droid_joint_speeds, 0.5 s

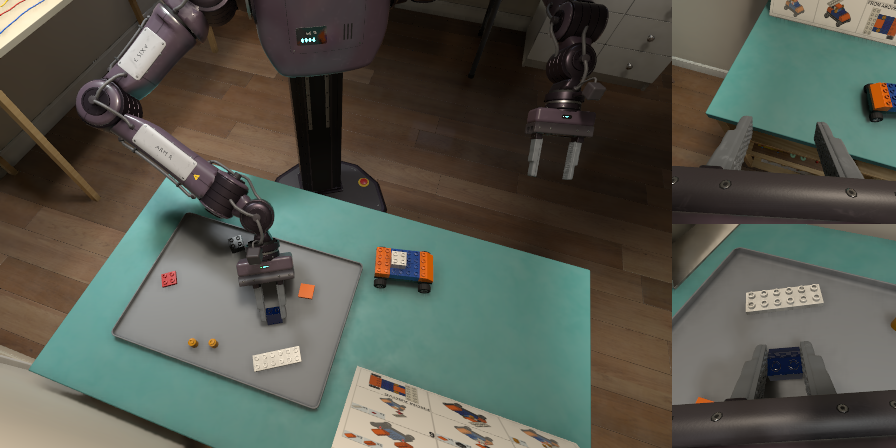R joints 50 54 -79 102 -12 -49 -87, 616 -210 29, 78 -2 -62, -3 -100 0, 31. L joints 105 107 -105 122 -41 0 -95, 493 394 201, 73 -24 -64, -31 -95 1, 60. Torso joints 680. Base. Camera 883 -130 807, -50 10 -86, 20 98 0

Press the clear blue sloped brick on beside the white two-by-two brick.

[0.08, 0.05, 0.22, 0.19, -0.45, 0.01, 0.16, 0.82, 0.00, 0.00, 0.00, 0.00, 0.00, 0.00, 0.00, 0.46, 0.000, 0.000, 0.000, 0.000]
